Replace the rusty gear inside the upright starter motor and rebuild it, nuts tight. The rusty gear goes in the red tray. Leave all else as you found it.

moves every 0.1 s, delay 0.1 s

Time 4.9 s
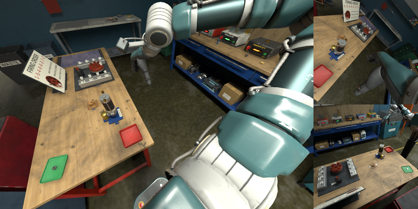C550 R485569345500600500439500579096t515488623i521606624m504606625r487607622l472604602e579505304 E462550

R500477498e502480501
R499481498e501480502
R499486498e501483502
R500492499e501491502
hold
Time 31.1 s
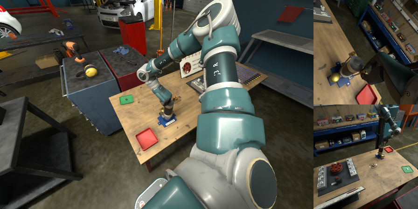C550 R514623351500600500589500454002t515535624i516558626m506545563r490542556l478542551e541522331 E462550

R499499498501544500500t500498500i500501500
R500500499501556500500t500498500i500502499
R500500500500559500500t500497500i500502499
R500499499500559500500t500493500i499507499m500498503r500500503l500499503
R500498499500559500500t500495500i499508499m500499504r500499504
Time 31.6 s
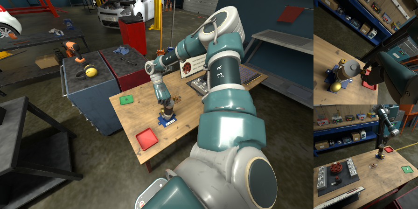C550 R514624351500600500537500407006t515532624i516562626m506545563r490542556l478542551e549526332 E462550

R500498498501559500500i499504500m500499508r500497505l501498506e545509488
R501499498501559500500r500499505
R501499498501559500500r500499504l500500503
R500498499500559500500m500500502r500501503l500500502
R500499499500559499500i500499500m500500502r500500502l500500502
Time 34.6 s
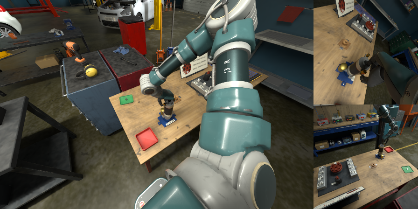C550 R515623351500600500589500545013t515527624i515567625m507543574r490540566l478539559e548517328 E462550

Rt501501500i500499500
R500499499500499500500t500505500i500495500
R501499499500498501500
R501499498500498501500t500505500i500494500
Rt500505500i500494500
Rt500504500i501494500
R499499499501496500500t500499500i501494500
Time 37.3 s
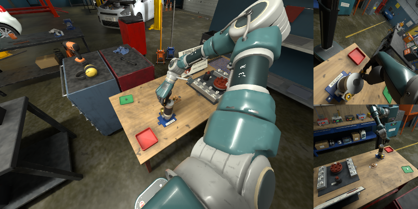C550 R514623351500600500438500421001t515535624i516558626m507545563r490543556l478542551e562521325 E462550

R498499499499440500500
R498499498499441500500e465504510
R499499498500441500500e474503506
R499499498500441500500e483503504
R499499498500441500500e487500502
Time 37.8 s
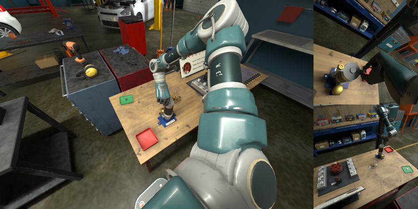C550 R515623351500600500535500406001t515535624i516558626m507545563r490543556l478542551e544522331 E462550

R499499498500445500500e493499501
R499499498500464500500
R499499498500485499500
hold
hold
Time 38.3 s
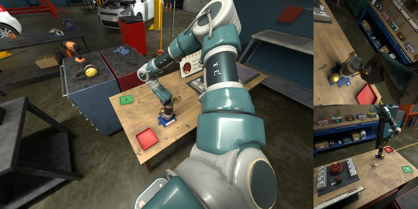C550 R514623351500600500589500454002t515535624i516558625m507545563r490543556l478542551e541521331 E462550

hold
hold
R500499498
R500498497
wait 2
R500499497500501500500t500509497i502490497
R500499497500506500500t500503499i501497499
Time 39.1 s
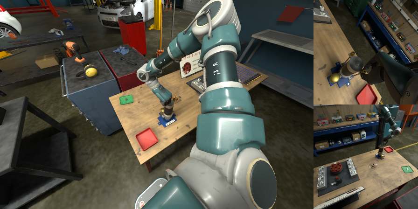C550 R514623351500600500589500454002t515535624i516558625m507545563r490543556l478542551e541521330 E462550

R500499498500525500500t500499500i500501500
R500498498501545500500t500499500i499502500e516514503
R500499499501557500500t500499500i499502500
R500499499500559501500t500498500i499502500
R500499500500559500500t500495500i499505500m500500502r500499501l500499501
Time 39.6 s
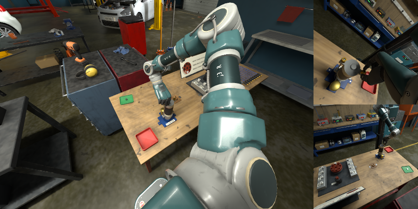C550 R515623351501600500545500411006t515532625i516560626m507545563r490543556l478542551e546524331 E462550

R500499499501559500500t500494500i499506500m500501504r500499502
R500499499501559500500t500496500i500505500m500499505r500498506l501498505
R500498499501559500500m499498507r500499504l501499504
R500498499500559500500m499499505r500497505
R500499499500559500500r500498503l501498503e550505474
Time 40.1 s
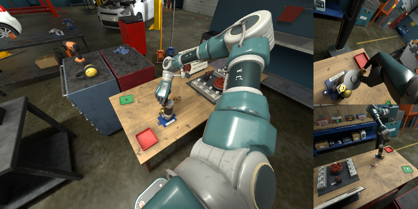C550 R514623351501600500447500415014t515527625i515567626m506544569r490541561l479540555e564527327 E462550

R500499498501559499500m500500502r500499503l501499503
R500499498501559499500m500500502r500500502
R499499498501559500500m500500502
R499500499501559500500m500500502r500501501l500500501
R500500500501560499500r500501501l500500501
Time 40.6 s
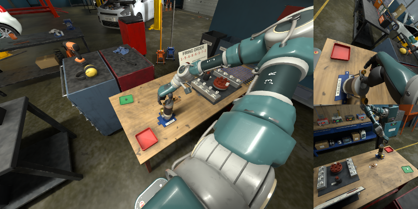C550 R512623350500600499400500500014t515526625i515567626m506544573r490539564l479539558e582523314 E462550

R500500501501560499500r500501501l500500501
R500500500501559500500m500500501
R501500499502558500500
R501500499501558499500
R500500499501557499500
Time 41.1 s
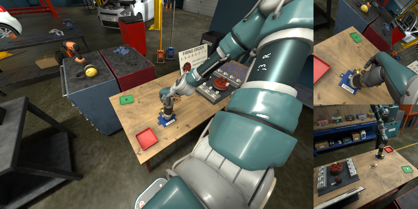C550 R513623351499600499457500590014t515526625i515567626m506544574r490540566l479539559e561502314 E462550

R499500500501556500500e473507517
R499500499501556500500e500526520
R501500498500557500500e513541524
R502500497499558500500e502540525
R500500497499558499500e489533523
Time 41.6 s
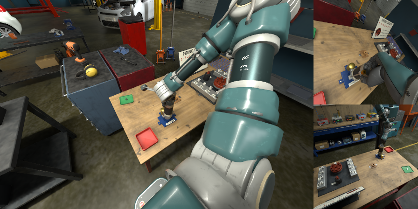C550 R514622351499600500542500591014t515526625i515567626m506544574r490540566l479539559e557509321 E462550

R498500498500557499500
R498500497500541499500
R499499498500519500500
hold
hold
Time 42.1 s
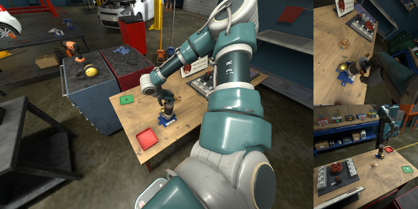C550 R515622351500600500590500545014t515526625i515567626m506544574r490540566l479539559e550519328 E462550

hold
hold
R499500500
hold
hold
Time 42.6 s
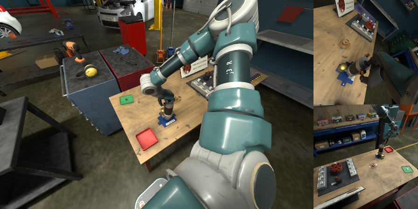C550 R515623351500600500589500545014t515526625i515567626m506544574r490540566l479539559e550519328 E462550

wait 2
Rt500506500i500495500
Ri500494500
Rt500506500i500494500
Rt500506500i501493500
Rt500505500i501494500
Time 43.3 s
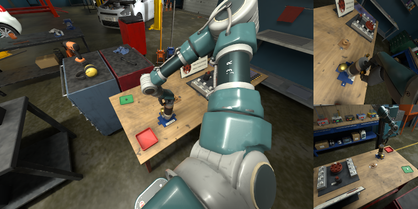C550 R515623351500600500589500545006t515532625i516562626m506544574r490540566l479539559e550519328 E462550

Rt500500499i501493500
Rt500504499i500496499
Rt501509497i501491497m500500498r500500499l500501499
Rt501515496i502488495m500500497r500500497l500500497
Rt501516495i502487495m500500497l501500497
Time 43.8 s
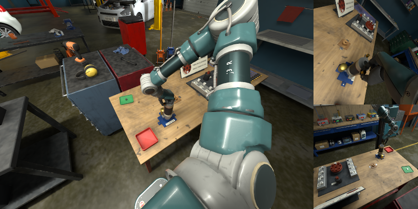C550 R515623351500600500589500545002t515533625i516557626m506544574r490540565l479539559e550519328 E462550

R500499498500492500500t501516495i502486495m500500497r500500497l501500497
R500499499500471500500m500500497r500500497l501501498
R501499499500451500500m500500497l500500498
R501498499501442500500m500500497r500500497l500500498
R501498499501441500500e550500478
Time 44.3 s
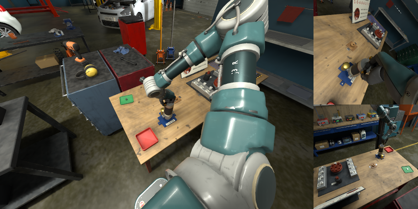C550 R515623351500600500568501573001t515534625i516557626m506544569r491540561l479540555e557518326 E462550

R500499499500441500500m500500497r499501497l500501498e549499474
R499498499500440500500e543493470
R499498499501440500500e529486472
R500498499501441500500m500500497r500501499l500501499
R500498499501441500500
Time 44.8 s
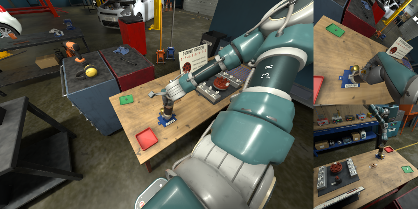C550 R513623351500600499473501596001t516534625i516557626m506544566r490541558l479540552e576515314 E462550

R500498500500441501500
R500497500500440501500m500501499r500501499l500501499
R500497500499440500500e485501512
R500497500500440500500
R500497499500440500500
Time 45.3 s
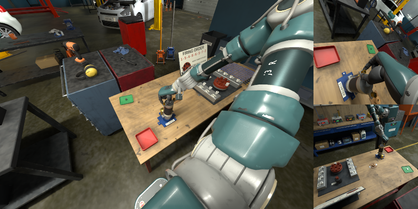C550 R513623351500600500404500527002t515534625i516557626m506545563r490542556l478542551e574510313 E462550

R500497499499441500500
R500498499499441500500
R499498499499440500500e464516526
R499497499500440500500
R499498499500440500500
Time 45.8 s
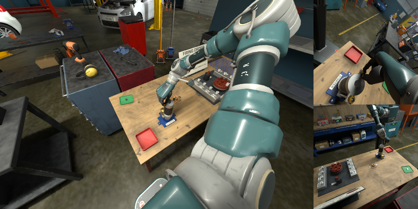C550 R514623350500600500427500432001t515535624i516558626m506545563r490542556l478542551e563518323 E462550

R499498499499441500500
R499498498499441500500e465508512
R499498498499441500500e472506508
R500498498500441500500e481506506
R500498498500441500500e484501503
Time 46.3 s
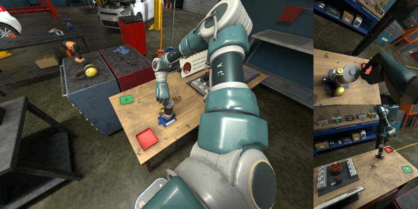C550 R515623351500600500521500402001t515535625i516558626m506545563r490542556l478542551e546521330 E462550

R500499497500441500500e492502502
R500498498500450500500t501514496i503484494r500501499
R500498498500471500500
hold
R499499498501499500500
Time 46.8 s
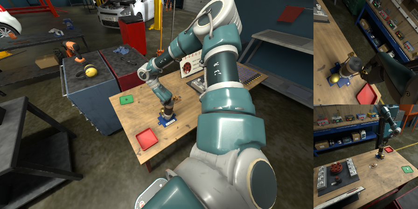C550 R515623351500600500588500453002t515534625i516557626m506545563r490543556l478542551e541520331 E462550

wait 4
R500498498
hold
hold
R500498498500501500500t500512496i502487495
R500498498500506500500t500505498i501495498
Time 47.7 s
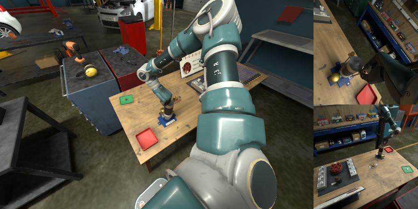C550 R514623351500600500589500454002t515535625i516557626m506545563r490543556l478542551e541520330 E462550

R499498498500525500500t500499500i500501500
R499498498500544500500t500499500
R499498499500556500500t500498500i499502500
R500499499500558500500t500498500
R500499499500558500500t501496500i500504500m500500501r500500501e533512497
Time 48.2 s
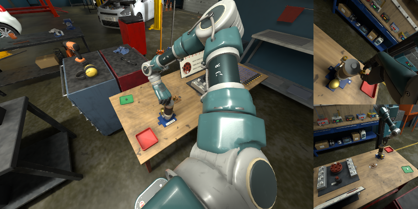C550 R514622351500600500555500416005t515532625i516560626m506545563r490543556l478542551e545523331 E462550

R500499499500558500500t500493499i499509499m500501503r500499502l500499501
R500499499501558500500t500495499i499507499m500499506r500498506l501498505
R501499499501558499500m500497506r500499504l500498504
R500498498500558499500t499500500m500498506r500499506l501498506
R500498498500558500500t500501500i500499500m500501503r500499505
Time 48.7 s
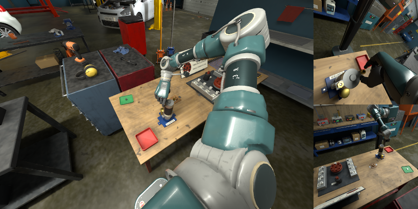C550 R514623351501600500458501409015t515526624i515567625m506544568r490541560l478540555e564526327 E462550

R500499498501558500500i500499500m500501503r500499505l501499504
R500499498501559500500r500500502
R499499499501559499500r500500501l500500501
R499499499501558499500m500500502
R500500500501558499500
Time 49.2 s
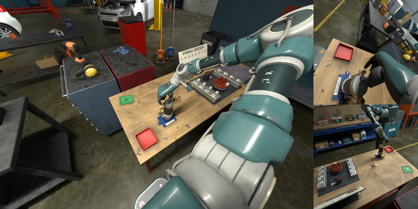C550 R512622350500600499401500487014t515527624i515567625m507544573r490540566l479539559e580521314 E462550

R500500500501559500500
R501500500501559500500
R501500499501558500500
R501500499502557499500e454481512
R500500500502556499500e461493515
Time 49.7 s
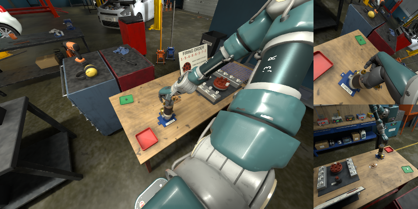C550 R513622351499600499436500577013t515527624i515567625m507544574r490540566l479539559e568504312 E462550

R499500500501556500500e483512518
R500501499500557500500e503531522
R502501497500558500500e497532524
R502500497499558499500e486530524
R499499497500558499500
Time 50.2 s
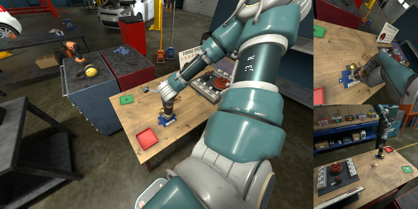C550 R514622351499600500529500596013t515527624i515567625m507544574r490540566l479539559e559511321 E462550

R498499498500556500500
R498500498500538500500
R500499498499517500500
hold
hold
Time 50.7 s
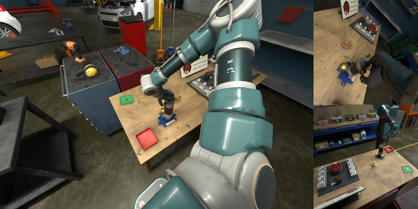C550 R515622351500600500586500550013t515527624i515567625m507544574r490540566l479539559e550516327 E462550

hold
hold
hold
R499500500
hold
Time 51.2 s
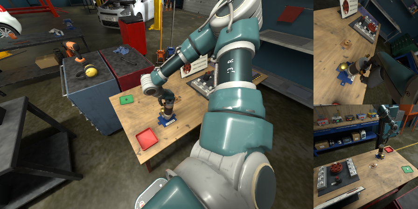C550 R515622351500600500586500550013t515527624i515567625m507544574r490540566l479539559e550516327 E462550

hold
R500500498
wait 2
Rt500504500i500496500
hold
Rt500504500i500495500
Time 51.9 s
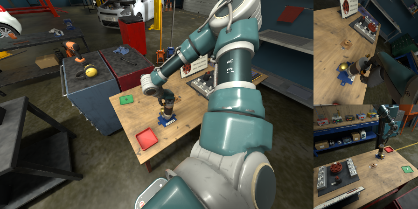C550 R515622351500600500586500551011t515529624i515565625m507544574r490540566l479539559e549517327 E462550

Rt500504500i500495500
Ri500495500
Rt500503500i501495500
Rt500504500i501495500
Rt500499500i500499500
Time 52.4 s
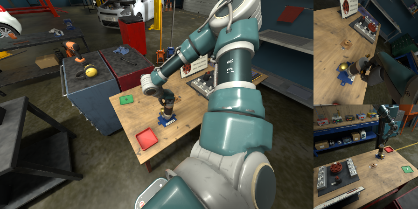C550 R515622351500600500586500551003t515533624i516559626m507544574r490540566l479539559e549517327 E462550

Rt501504499i501494498m500500499
Rt501510497i502489496m500500497r500500497l500501498
Rt501514495i502486494l501500497
Ri502487495m500500497l501501497
Rt501514496i502486495m500500497r500500497l501501497
R499498499m500500497
R499497499501490500500m500500497r500500497l500500498
